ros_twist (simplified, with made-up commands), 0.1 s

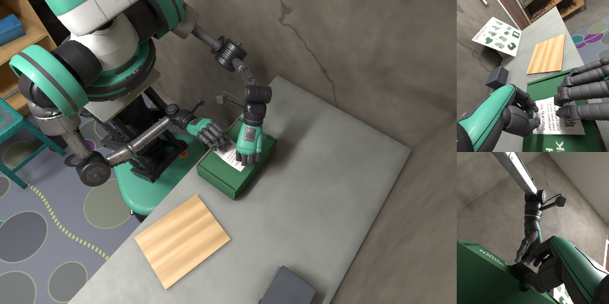R 452 43 904, 91 -6 -40, 40 0 92, 19, tips 15 29 124, 21 64 126, 4 62 125, -12 58 121, -28 62 110. L 527 45 905, -1 5 -100, -42 91 5, 8, tips 15 -35 124, 21 -58 125, 4 -59 125, -12 -59 122, -27 -61 109. Base. Camera 754 -345 1755, -28 38 -88, 80 61 1

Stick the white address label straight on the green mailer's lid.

right_twist: {linear: {x: 0.000, y: 0.000, z: 0.000}, angular: {x: 0.00, y: 0.00, z: 0.00}}
right_gripper: {position: 0.028}
right_thumb: {thumb_x: 0.000, thumb_y: 0.000, thumb_z: 0.000}
right_index: {index_x: 0.000, index_y: 0.000, index_z: 0.000}
right_middle: {middle_x: 0.000, middle_y: 0.000, middle_z: 0.000}
right_ring: {ring_x: 0.000, ring_y: 0.014, ring_z: 0.000}
right_little: {little_x: 0.006, little_y: 0.035, little_z: -0.006}
left_twist: {linear: {x: 0.002, y: -0.001, z: -0.070}, angular: {x: 0.00, y: 0.00, z: 0.00}}
left_gripper: {position: 0.008}
left_thumb: {thumb_x: 0.000, thumb_y: 0.000, thumb_z: 0.000}
left_index: {index_x: 0.000, index_y: 0.000, index_z: 0.000}
left_middle: {middle_x: 0.000, middle_y: 0.000, middle_z: 0.000}
left_ring: {ring_x: 0.000, ring_y: 0.000, ring_z: 0.000}
left_little: {little_x: 0.000, little_y: 0.000, little_z: 0.000}
cmd_vel: {linear: {x: 0.000, y: 0.000}, angular: {z: 0.00}}
